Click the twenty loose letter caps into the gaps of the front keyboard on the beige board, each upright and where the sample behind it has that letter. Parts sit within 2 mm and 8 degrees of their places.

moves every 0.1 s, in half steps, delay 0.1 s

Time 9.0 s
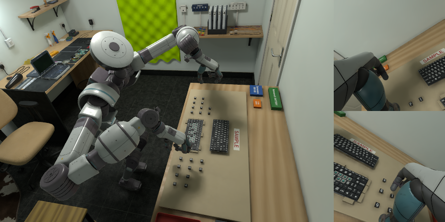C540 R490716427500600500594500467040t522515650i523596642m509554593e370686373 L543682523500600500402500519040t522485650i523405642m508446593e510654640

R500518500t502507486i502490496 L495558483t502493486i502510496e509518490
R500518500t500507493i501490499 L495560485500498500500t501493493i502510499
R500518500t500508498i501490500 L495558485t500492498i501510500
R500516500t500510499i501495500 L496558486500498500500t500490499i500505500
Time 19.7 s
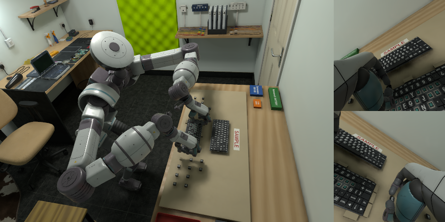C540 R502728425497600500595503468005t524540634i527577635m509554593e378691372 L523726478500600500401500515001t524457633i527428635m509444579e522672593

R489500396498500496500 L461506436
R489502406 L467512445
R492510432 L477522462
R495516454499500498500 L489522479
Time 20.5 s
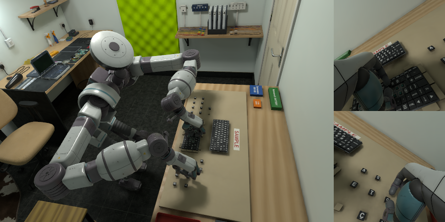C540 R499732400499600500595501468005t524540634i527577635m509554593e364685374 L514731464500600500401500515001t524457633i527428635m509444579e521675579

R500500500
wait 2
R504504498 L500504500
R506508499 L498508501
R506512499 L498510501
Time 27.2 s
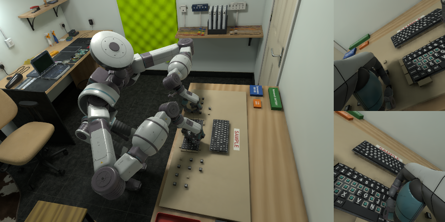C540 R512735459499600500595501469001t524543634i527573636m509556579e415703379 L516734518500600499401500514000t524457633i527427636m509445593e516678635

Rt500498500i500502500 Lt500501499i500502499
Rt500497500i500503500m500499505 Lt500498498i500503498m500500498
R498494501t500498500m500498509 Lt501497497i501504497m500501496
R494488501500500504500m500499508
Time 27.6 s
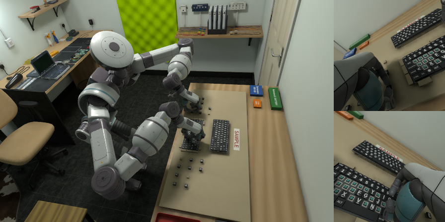C540 R512735459499600501595501469004t524541634i527575636m509555581e415703379 L516734518500600499401500514000t524457633i527428636m509445592e516678635

R483488501501500508500m500500506 Lt501495498i501504498m500500496
R474494501503500512500m500500505 Lm500500496
R478498501m500500504 Lm500500496
Rm500500503
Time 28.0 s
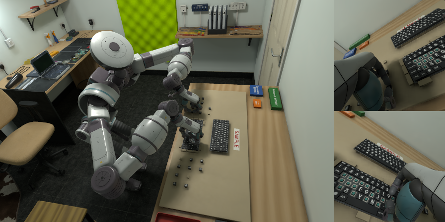C540 R508733459494600502595506469004t524540634i527576636m509554590e415702379 L516734518500600499401500514000t525457633i527428635m509446586e516678635

Rm500500502 Lm500500496
hold
Lm500500496
R499504498
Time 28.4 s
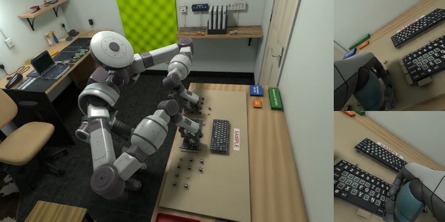C540 R508733459493600502595507469004t524540634i527576636m509554592e414702378 L516734518500600499401500514000t525457633i527428635m509446582e516678635

R499514498 Lm500499497
R501522497
R502524499
R500520500i499501501
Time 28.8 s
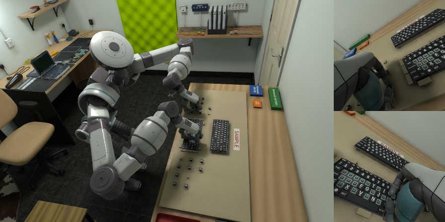C540 R508735459494600502595506469004t524540634i527575634m509554592e413703378 L516734518500600499401500514000t525457633i527428635m509445579e516678635

R498518501i499502502
R498510501501500502500 L501496497
R499496498i499503503e498490496 L500488496
R499480487 L501478487
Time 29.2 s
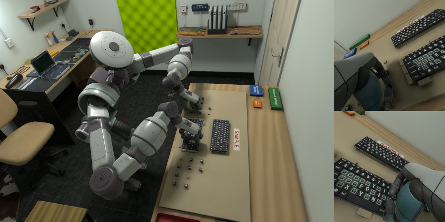C540 R508735459494600502595506469004t524540633i527575634m509554592e413703378 L516733518500600499401500514001t525457633i527428635m509445579e516677634

R497460469499500498500i499503503 L501474471
R495458443i499500500 L500476454e513480451
R494474417498500496500i500499499 L497486438e518484435
R493492400498502496500 L499496428e518488427
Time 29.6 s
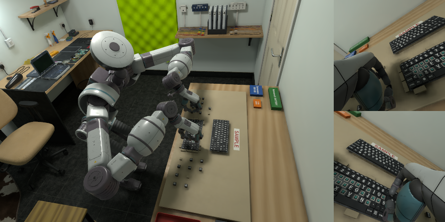C540 R507728449495600501595505469005t524540634i526577636m509554593e405698375 L515728510500600499401500514001t525457633i527428635m509445579e519674626

R493500394498502495500 L499500424500502500500
R493502400 L499500424
R493512415498500496500 L498500426499502498500
R497520438 L498504431e509498431
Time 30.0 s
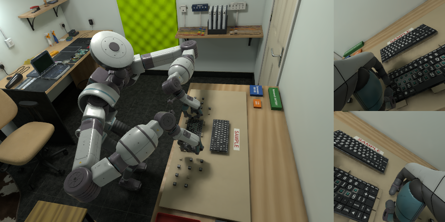C540 R506729431497600501595503468005t524540634i526577636m509554593e391695373 L515728497500600500401500515000t525457633i527428635m509445579e521674614

R499526463498500496500 L499510437
R499524483 L498516451
R500520496 L500520470
R500514500 L501520487
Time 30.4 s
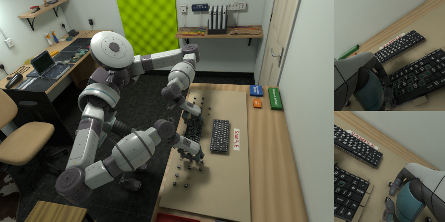C540 R506734424499600500595501468005t524540634i526577636m509554593e383693373 L515730485500600500401500515000t525457633i527428635m509445579e523674600

R500508500 L501518497
L500512500
hold
R500500500
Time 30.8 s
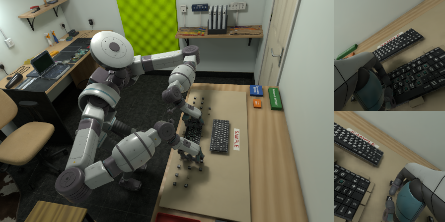C540 R506735424499600500595501468005t524540634i526577636m509554593e382694373 L515734484501600499401501515000t525457633i527428635m509445579e523677599

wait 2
Rt500504500i501496500 Lt500498499i500502499
Rt500505500i501495500 Lt501500500i500501500
Ri501495500 L500500500501500502500t500501500i500499500
Rt500504500i500495500
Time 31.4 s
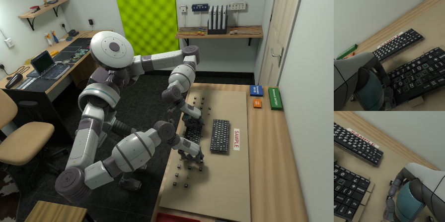C540 R506735424499600500595501468000t524544634i527573636m509554593e382694373 L515733484500600499401500515001t525458633i527428636m509445579e523677599

Rt500500499i500498499 Lt500502500i500498500
Rt500502498i500497498m500500498 L500498500t500502500i500496500m500501505
Rt501503497i501496497m500499496 L498492501i499497500m500502509
L495486502500500504500t499501500m500501511
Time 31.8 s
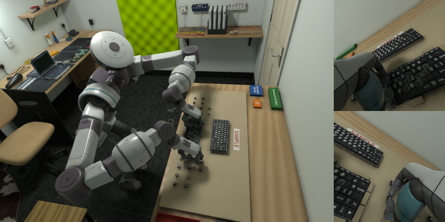C540 R506735424499600500595501468000t524543634i527572636m509554591e382694373 L515733484500600500401500515004t525459633i527424636m509446583e523677599

Rt501505498i501495498m500500496 L484488507501500508500
Rm500500496 L476494510502500510500m500499505e500498504
Rm500500496 L480498509501500508500e500496504
Rm500500496 Lm500499502
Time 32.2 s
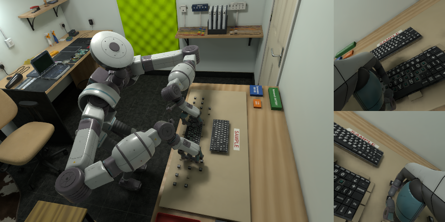C540 R506735424499600500595501468000t524543634i527572636m509554586e382694373 L511731486495600500401495515005t524460633i526424636m509446591e523676599

hold
Rm500500496 Lm500500501
hold
L500506500
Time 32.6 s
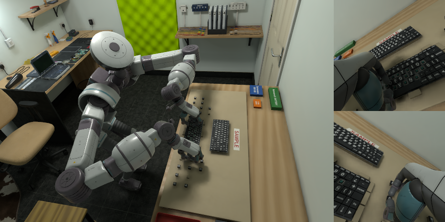C540 R506735424499600500595501468000t524543634i527572636m509554581e382694373 L511731486494600500401494515005t524460633i526424636m509446593e523676600

Rm500501498 L502516499
L502524499
L502524499
Rm500501499 L498522501
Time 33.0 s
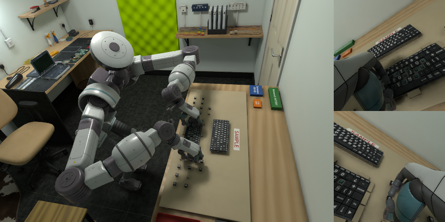C540 R506735424499600500595501468000t524543634i527572636m509555579e382694373 L511734486494600500401494515004t524460633i527425634m509446593e523677600

hold
L498512501i499498503
L498504501i499498503
L498492505i499497503
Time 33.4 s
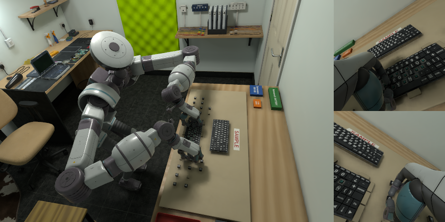C540 R506735424499600500595501468000t524543634i527572636m509555579e382694373 L511734486495600500401495515004t524460633i527425633m509446593e523678600

L500478511i499497503e499482512
L505470526502500499500i499498502e498476529
L508472542499500498500i500501500e495480548
R501494502 L509484555499500498500i500501499
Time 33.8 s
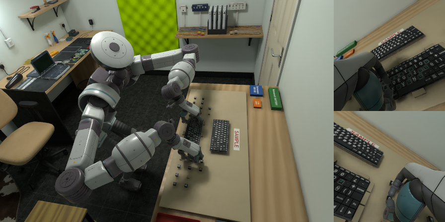C540 R506735424499600500595501468000t524543634i527572636m509555579e382694373 L512730489495600500401495515006t524460633i526422637m509446593e523675602

R501480506 L511492561
R504470520 L512498562501500497500
R510466542 L512500562
R515474568e565512504 L511500561e487498565
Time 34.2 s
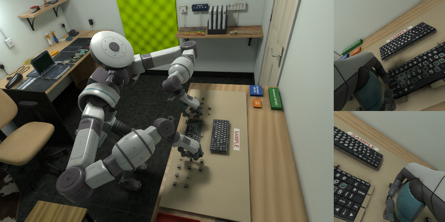C540 R506730428500600500595500468000t524543634i527572636m509555579e386694373 L514728503497600500401497515005t524460633i526423636m509446593e521675618

R520486590 L513500560e484496564
R521498602500500500500 L514500562499500498500e481498565
R523502608 L512500562e479502571
R523500606 L512500562499498498500
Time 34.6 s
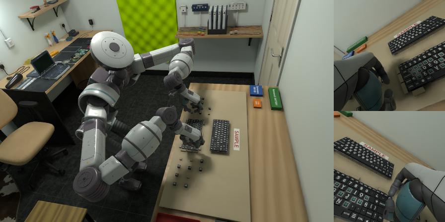C540 R511728447500600500595500468000t524543634i527572636m509555579e404698375 L517728515497600499401498515005t524460633i526423636m509446593e517675632

R523500606 L510500561
R523500606 L511500561
R523502606e614518546 L511500561501500497500e471502568
R522504600e603514546 L512502562e470500570
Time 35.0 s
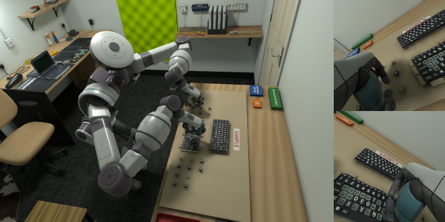C540 R515728468500600500595500468000t524543634i527572636m509555579e427703383 L519728527498600499401499514005t524460633i526423636m509446593e512676646

R518510586e587514545 L510500563e464502568
R513516564e562518536 L511504559499500498500e465508565
R508524538e533516520 L509512551e468512556
R504524518 L506522539e474514544
